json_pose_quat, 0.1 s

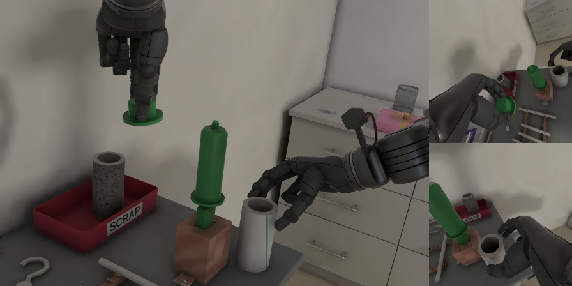R 453 7 802, 38 57 -72, 83 -56 0, 67, tips 15 7 125, 24 90 126, 6 87 125, -10 41 66, -22 40 59. L 543 213 998, 0 0 -100, -68 73 0, 27, tips 14 -25 124, 24 -67 125, 6 -68 125, -10 -43 56, -22 -42 50. Base. Camera 163 641 1188, 50 -78 -38, -82 -57 10
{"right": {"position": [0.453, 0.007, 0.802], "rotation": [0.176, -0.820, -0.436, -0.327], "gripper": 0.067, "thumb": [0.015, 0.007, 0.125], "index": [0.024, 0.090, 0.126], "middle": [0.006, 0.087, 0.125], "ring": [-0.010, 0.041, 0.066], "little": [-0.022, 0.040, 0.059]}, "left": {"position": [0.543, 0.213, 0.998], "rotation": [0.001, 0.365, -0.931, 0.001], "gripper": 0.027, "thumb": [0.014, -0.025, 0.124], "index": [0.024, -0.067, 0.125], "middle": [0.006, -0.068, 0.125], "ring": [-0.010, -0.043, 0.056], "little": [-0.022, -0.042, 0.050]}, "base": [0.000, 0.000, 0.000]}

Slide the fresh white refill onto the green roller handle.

{"right": {"position": [0.460, 0.018, 0.792], "rotation": [0.177, -0.819, -0.435, -0.329], "thumb": [0.015, 0.006, 0.125], "index": [0.023, 0.088, 0.126], "middle": [0.006, 0.088, 0.125], "little": [-0.021, 0.039, 0.059]}, "left": {"gripper": 0.012, "thumb": [0.015, -0.036, 0.122], "index": [0.022, -0.061, 0.124], "middle": [0.006, -0.063, 0.123], "ring": [-0.010, -0.044, 0.055], "little": [-0.021, -0.041, 0.051]}}
